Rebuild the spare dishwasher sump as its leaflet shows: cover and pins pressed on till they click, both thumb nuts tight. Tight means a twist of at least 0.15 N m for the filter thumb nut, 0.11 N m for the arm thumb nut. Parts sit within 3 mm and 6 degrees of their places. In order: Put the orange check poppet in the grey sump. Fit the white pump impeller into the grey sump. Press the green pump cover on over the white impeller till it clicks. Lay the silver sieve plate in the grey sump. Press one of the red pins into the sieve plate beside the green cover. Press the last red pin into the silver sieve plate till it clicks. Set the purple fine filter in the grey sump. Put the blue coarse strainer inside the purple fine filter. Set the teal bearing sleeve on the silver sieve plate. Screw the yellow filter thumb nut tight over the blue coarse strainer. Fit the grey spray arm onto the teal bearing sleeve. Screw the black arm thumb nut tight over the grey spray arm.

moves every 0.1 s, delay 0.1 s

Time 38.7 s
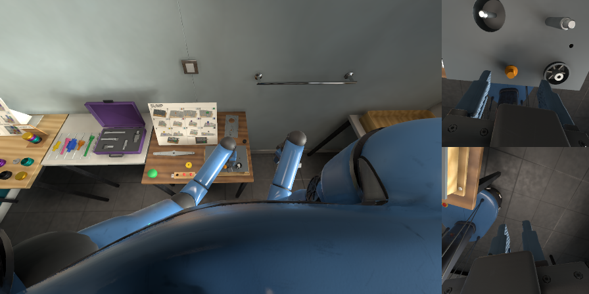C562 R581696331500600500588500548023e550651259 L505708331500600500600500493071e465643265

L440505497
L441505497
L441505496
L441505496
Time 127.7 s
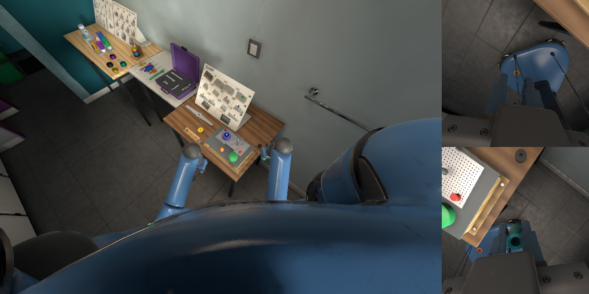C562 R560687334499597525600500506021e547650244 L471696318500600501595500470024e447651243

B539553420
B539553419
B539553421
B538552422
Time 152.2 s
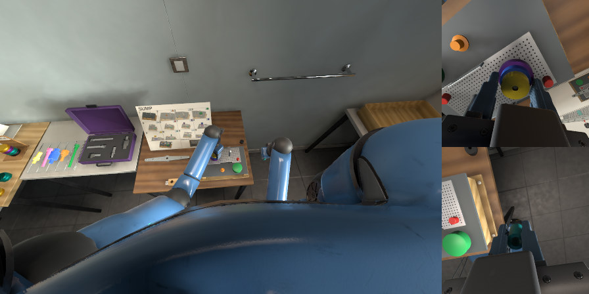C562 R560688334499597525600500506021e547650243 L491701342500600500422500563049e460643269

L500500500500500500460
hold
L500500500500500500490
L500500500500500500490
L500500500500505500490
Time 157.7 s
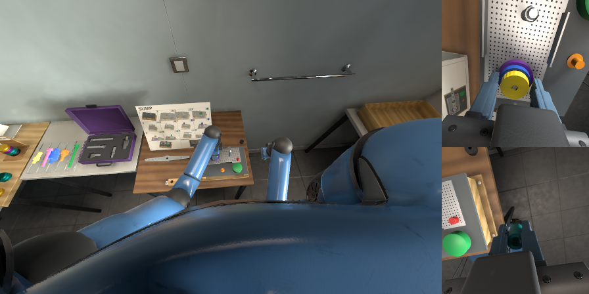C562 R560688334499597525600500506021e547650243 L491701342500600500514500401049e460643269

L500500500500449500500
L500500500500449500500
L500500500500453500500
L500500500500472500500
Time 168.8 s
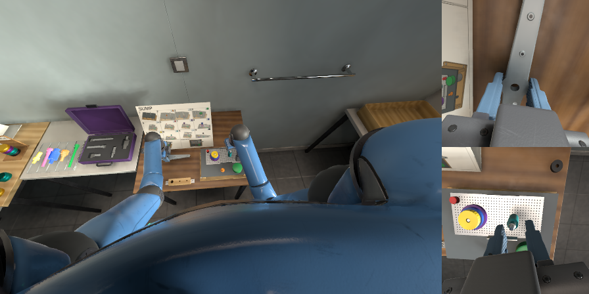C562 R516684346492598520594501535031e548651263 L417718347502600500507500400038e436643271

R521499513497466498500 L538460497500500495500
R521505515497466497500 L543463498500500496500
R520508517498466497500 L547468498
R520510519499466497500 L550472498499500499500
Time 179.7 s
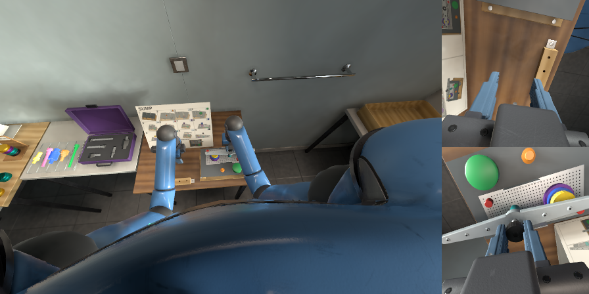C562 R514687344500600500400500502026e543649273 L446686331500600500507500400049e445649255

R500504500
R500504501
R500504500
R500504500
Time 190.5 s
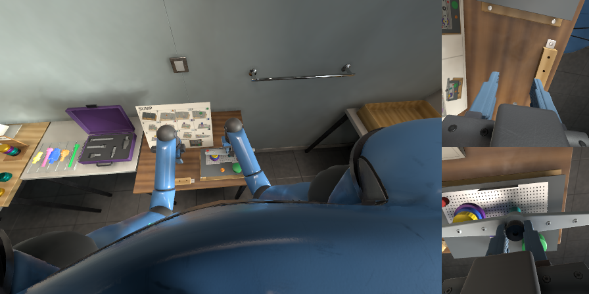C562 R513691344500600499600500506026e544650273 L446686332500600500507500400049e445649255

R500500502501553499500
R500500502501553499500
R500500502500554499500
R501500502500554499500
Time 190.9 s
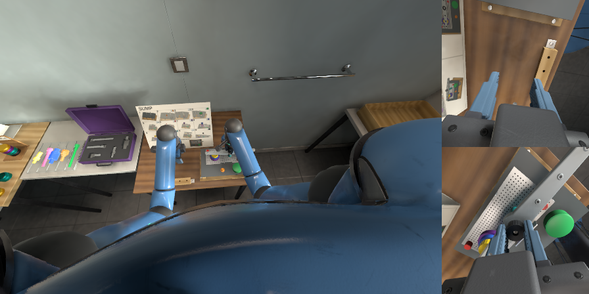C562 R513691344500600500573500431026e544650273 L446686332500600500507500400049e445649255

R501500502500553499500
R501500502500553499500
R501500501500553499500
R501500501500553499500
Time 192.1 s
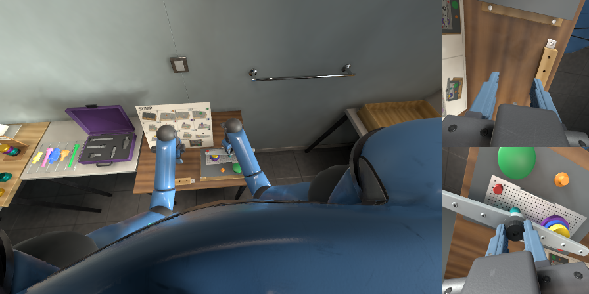C562 R514691344500600500422500437026e544650272 L446686332500600500507500400049e445649255

hold
R501500500500500500500
R500500500500496500500
R500500500500477500500
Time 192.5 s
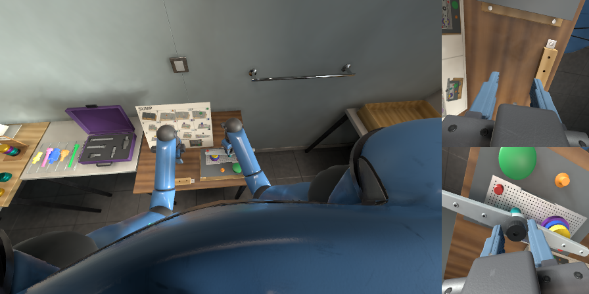C562 R514691344500600500423500437037e544649273 L446686331500600500507500400049e445649255

R500499500500457500500
R500499500500449500500
R499500500500448500500
R500500500500447500500
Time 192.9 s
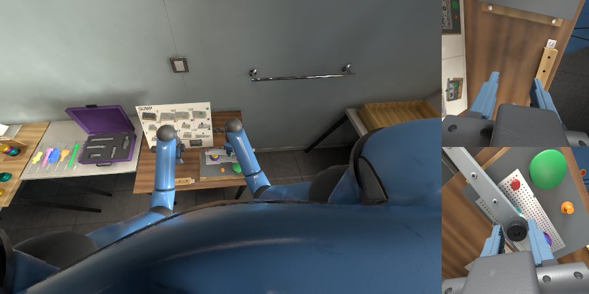C562 R514691345500600500476500403037e544649273 L446686332500600500507500400049e445649255

R500500499500447500500
R500500499500447500500
R500499500500446500500
R500499500499447500500
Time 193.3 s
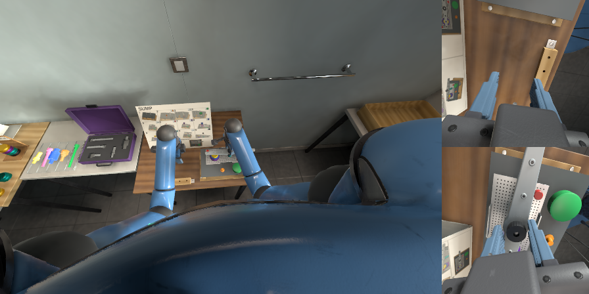C562 R514691344500600500554500416037e544650272 L446686332500600500507500400049e445649255

R500500500499447500500
R500500500500447500500
R500500500500447500500
R500500500500447500500
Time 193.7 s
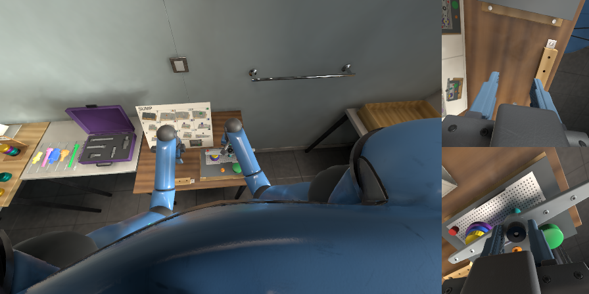C562 R514691344500600500598500482037e544649273 L446686331500600500507500400049e445649255

R500500500500447500500
R500499499500447500500
R500499499500447500500
R500500500499447500500
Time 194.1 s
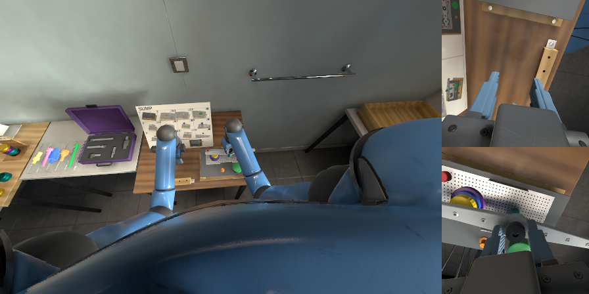C562 R514691344500600500581500559037e544650272 L446686332500600500507500400049e445649255

R500500500499447500500
R500500500500446500500
R500500500500447500500
R500499500500447500500
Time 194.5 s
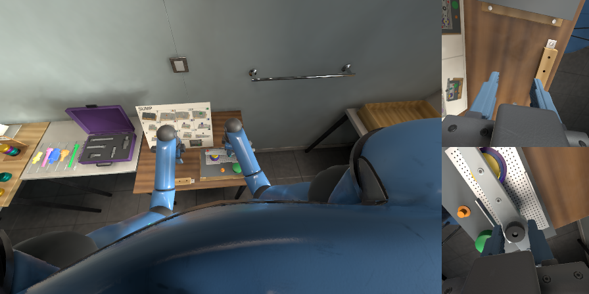C562 R514691344500600500512500599037e544649273 L446686331500600500507500400049e445649255

R500499500500447500500
R500500500500447500500
R500500500500447500500
R500500500500447500500
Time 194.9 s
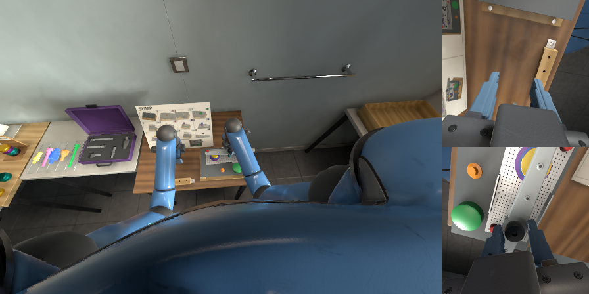C562 R513691345501600500436500577037e544649273 L446686332500600500507500400049e445649255

R500500499500447500500
R500500499500447500500
R500499500500450500500
R500499500500469500500
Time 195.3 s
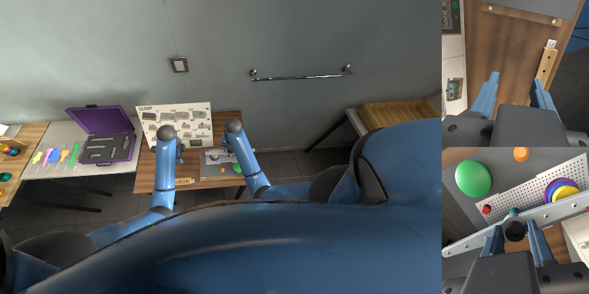C562 R513691344501600500400501506037e544650272 L446686332500600500507500400049e445649255

hold
hold
hold
R500500500499500500463
hold
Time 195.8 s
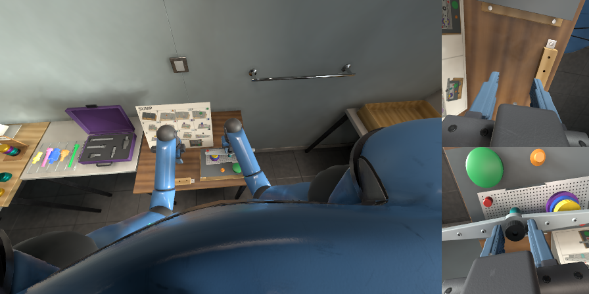C562 R513691344501600500401501489037e544650272 L446686332500600500507500400049e445649255

hold
hold
hold
hold
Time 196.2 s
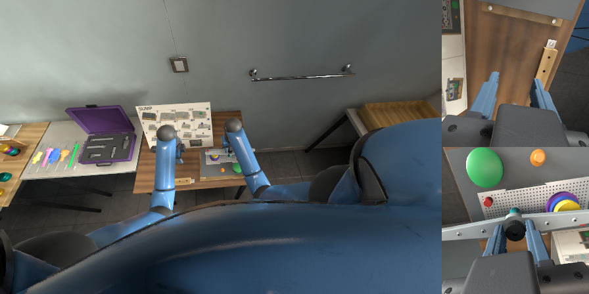C562 R514691344501600499401501488027e543649273 L446686332500600500507500400049e445649255

hold
hold
R500500500501512500500
R500500500501534500500
R500500500500548500500
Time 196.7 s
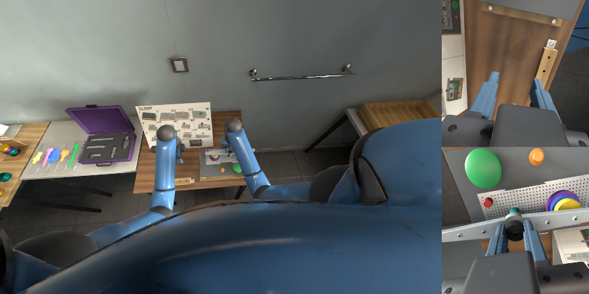C562 R514691344501600500400501496027e543649273 L446686332500600500507500400049e445649255

R500500500500552500500
R500500500501553500500
R499500500501553500500
R499500500500553500500
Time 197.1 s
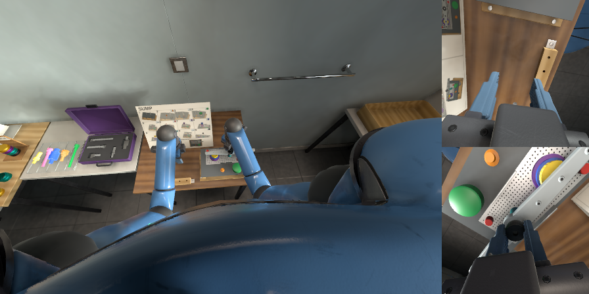C562 R514691344500600500426500567027e544649273 L446686332500600500507500400049e445649255

R499500500500553500500
R499500500501554499500
R499500501501553499500
R499500501500553500500
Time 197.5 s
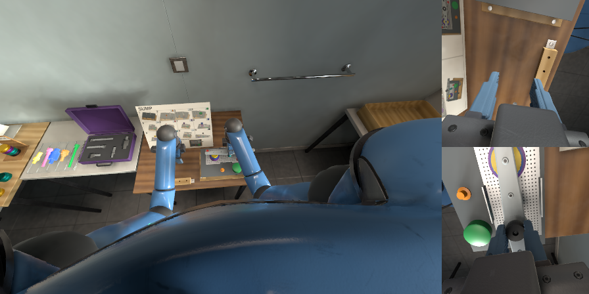C562 R514691344500600500498500600027e543650273 L446686332500600500507500400049e445649255

R499500501501553500500
R499500501501553500500
R499500502500553500500
R499500502500553499500
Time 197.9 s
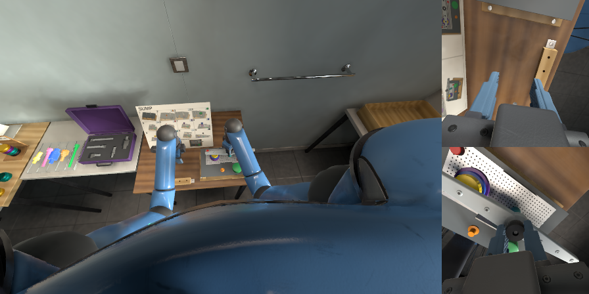C562 R514691344500600500572500570027e544650273 L446686332500600500507500400049e445649255

R499500502501554499500
R499500502501553500500
R500500502501553500500
R500500502501554499500
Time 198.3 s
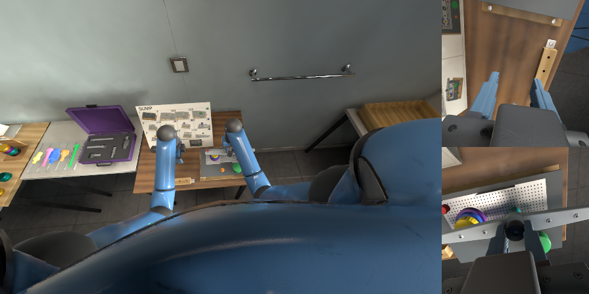C562 R513691344500600499600500496026e544650273 L446686332500600500507500400049e445649255

R500500502500554499500
R500500502500553499500
R501500502501553499500
R501500502500553499500
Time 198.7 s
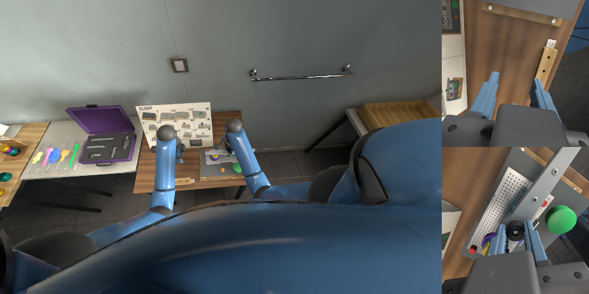C562 R513691344500600500565500424026e544650273 L446686332500600500507500400049e445649255

R501500502500553499500
R501500501500553499500
R501500501500554499500
R501500501500554499500
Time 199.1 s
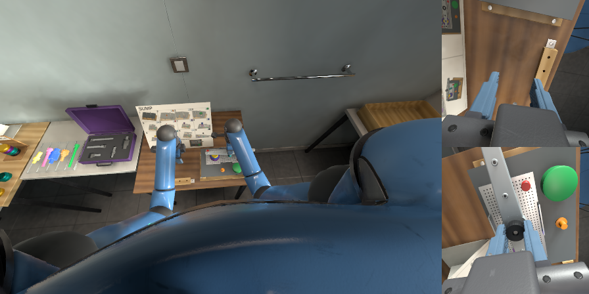C562 R513691344500600500490500401026e544650272 L446686332500600500507500400049e445649255

R501500501500553500500
R501500500500541500500
R501500500500519500500
hold
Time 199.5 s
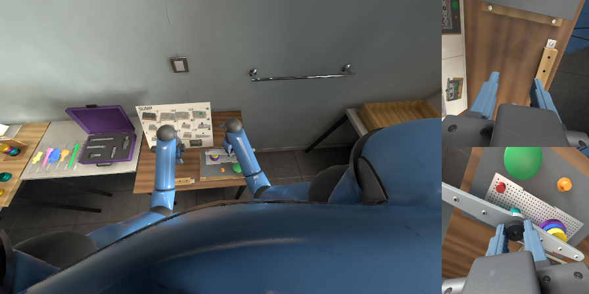C562 R513691345500600500425500434026e544650272 L446686332500600500507500400049e445649255

hold
R501500500500500499511
hold
hold
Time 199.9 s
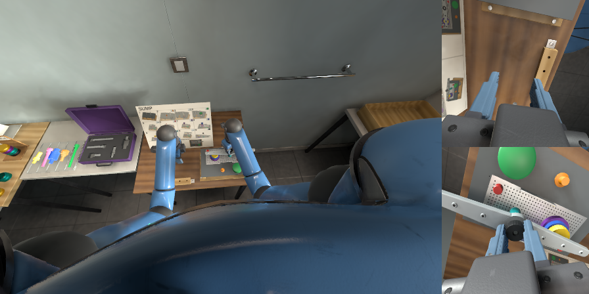C562 R514691344500600500422500437026e544650272 L446686332500600500507500400049e445649255

hold
R500500500500496500500
R499500500500477500500
R499499500500457500500
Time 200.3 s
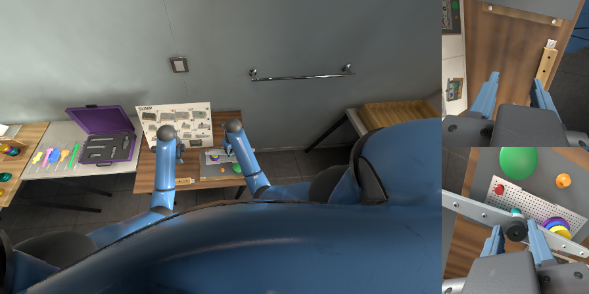C562 R514691344501600500424500435037e544650272 L446686332500600500507500400049e445649255

R500499500499448500500
R500500500499447500500
R500500500500447500500
R500500499500447501500
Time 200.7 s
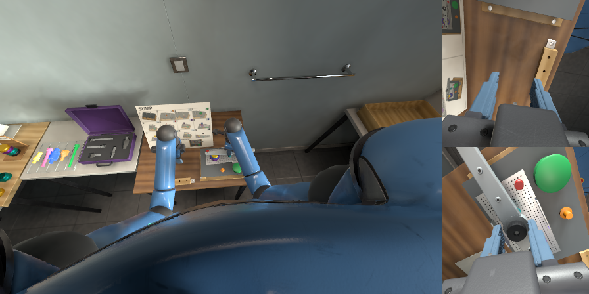C562 R514691345501600500486500401037e544649273 L446686332500600500507500400049e445649255

R500500499500447500500
R500500500500447500500
R500499500499447500500
R500499500499446500500
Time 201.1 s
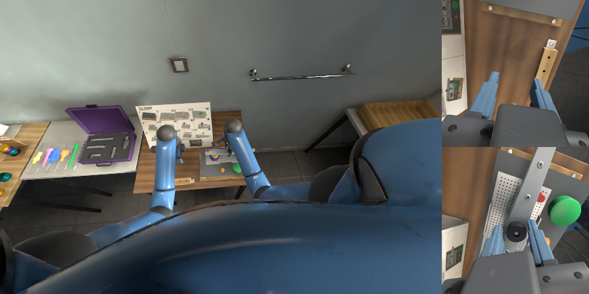C562 R513692344500600500563500422037e544650272 L446686332500600500507500400049e445649255

R500500500500446500500
R500500500500447500500
R500500500500447500500
R500500500500450500500
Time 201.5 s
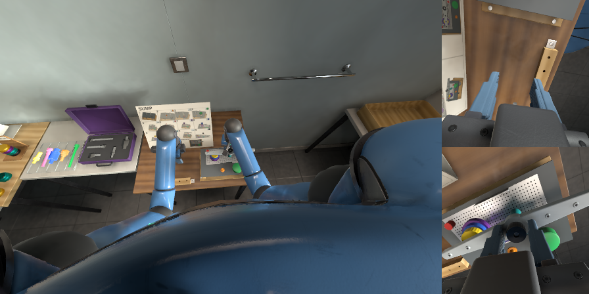C562 R514691344501600500600499493037e544649272 L446686331500600500507500400049e445649255

R500500499500469500500
hold
R500499500
R500499500500500500500
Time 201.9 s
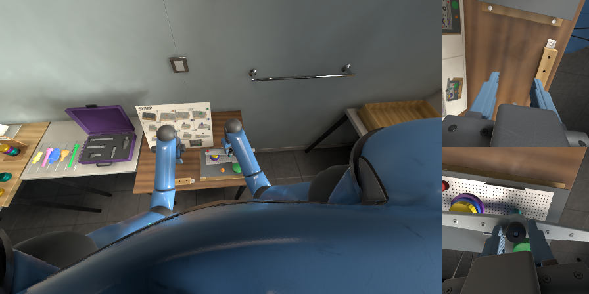C562 R513692344500600500592500540037e544650272 L446686332500600500507500400049e445649255

hold
R500500500500500500463
hold
hold
hold
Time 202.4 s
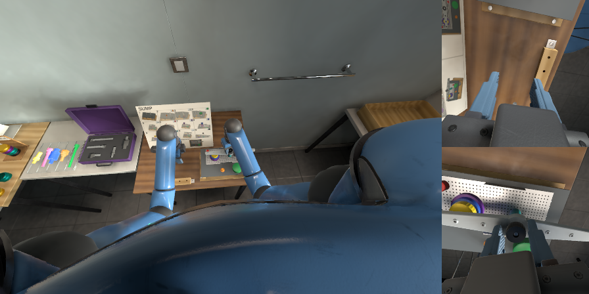C562 R513691344500600500592500540032e544650272 L446686332500600500507500400049e445649255

hold
hold
R500500500500504500500
R500500500500523500500
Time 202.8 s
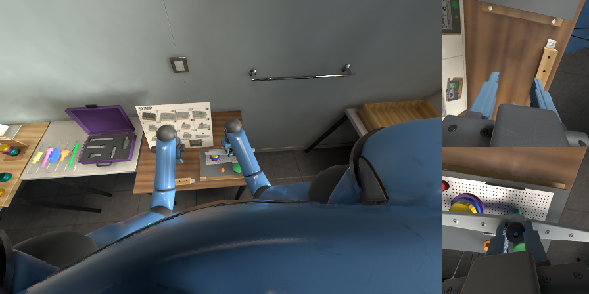C562 R513691344500600500592500539027e544650272 L446686332500600500507500400049e445649255

R500500500500542500500
R500500500500550500500
R500500500500552500500
R500500500500553500500
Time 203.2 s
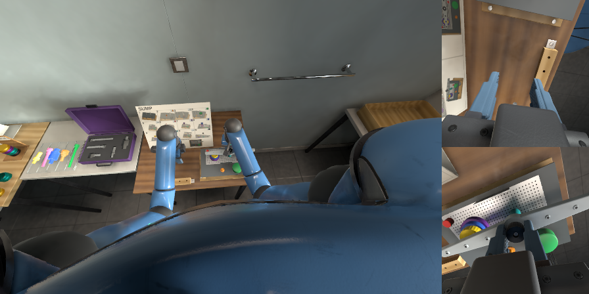C562 R514691344500600500597499477027e543649273 L446686332500600500507500400049e445649255

R500500500500553500500
R499500500500553500500
R499500500500553500500
R499500500501552500500
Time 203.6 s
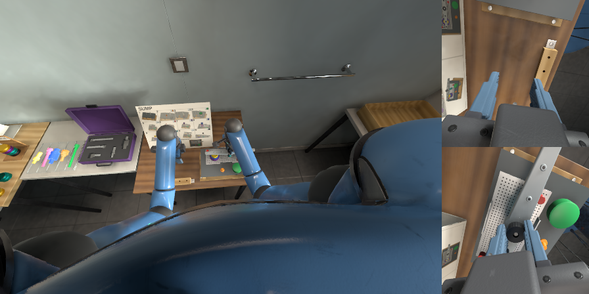C562 R514692344500600499550499414027e543649273 L446686332500600500507500400049e445649255

R499500500501549500500
R499500501500531500500
hold
hold
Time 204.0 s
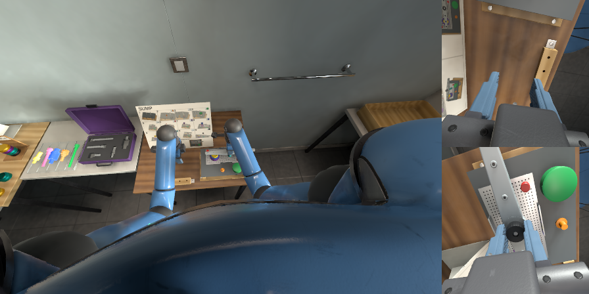C562 R514692344500600500498500400027e544650273 L446686332500600500507500400049e445649255

R500500501500502500500
hold
hold
R500500501500502500511
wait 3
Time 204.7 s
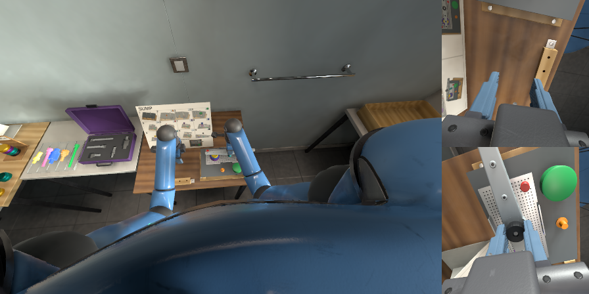C562 R514692344500600500497500400027e544650273 L446686332500600500507500400049e445649255

hold
hold
R500495499
R500486499
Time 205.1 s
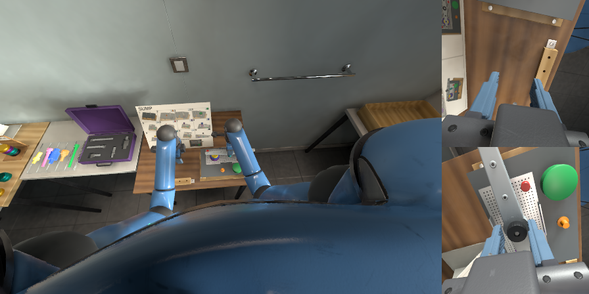C562 R514692344500600500496500400037e544649273 L446686331500600500507500400049e445649255

R504482499502500500500
R512484499505500500500
R524485497510500501500
R538481495515500502500
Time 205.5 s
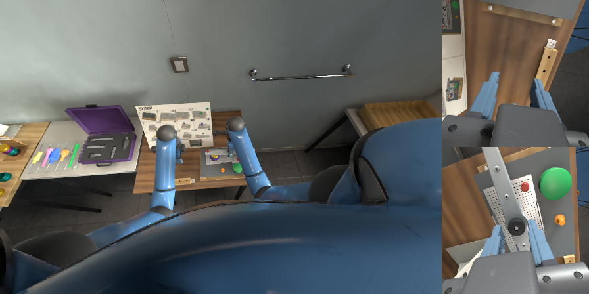C562 R516685344500600503496503400037e545650271 L446686331500600500507500400049e445649254

R545478494518500502500
R545477495519500501500
R537481496516500500500
R525487497510500500500
